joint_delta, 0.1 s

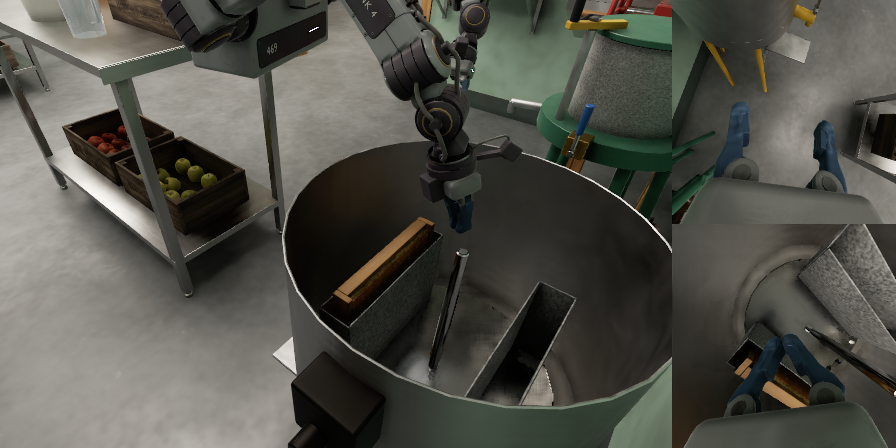R joints 124 -2 -9 86 -12 -20 137, 516 -239 844, 31 3 -95, 69 -69 20, 0. L joints 130 32 22 109 2 -34 74, 375 132 875, -8 -59 -81, -99 14 -1, 72. Torso joints 413. Base. Camera 578 -773 1247, -36 69 -63, 89 46 0

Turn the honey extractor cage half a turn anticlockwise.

R381502512364520391512501 L500500500500500499500500 B500500500
